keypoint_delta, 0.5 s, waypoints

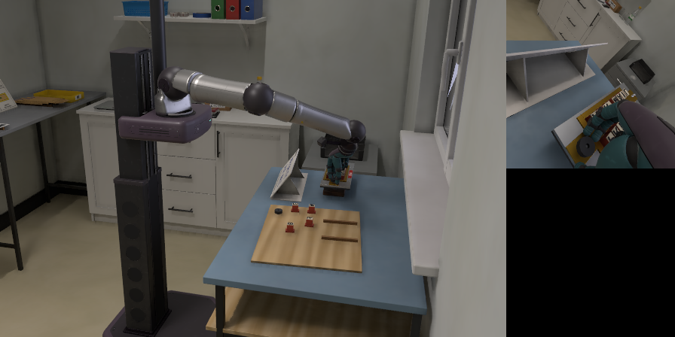R 304 671 1765, 1 100 0, -18 0 98, 35, tips 15 22 124, 23 72 125, 7 72 125, -10 41 65, -21 39 59. Base. Camera 750, 0 34 94, 100 -1 0

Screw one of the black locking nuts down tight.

R500500504536499517461499481t501501500i501500501m500500500r500500500l500500500 B500500500
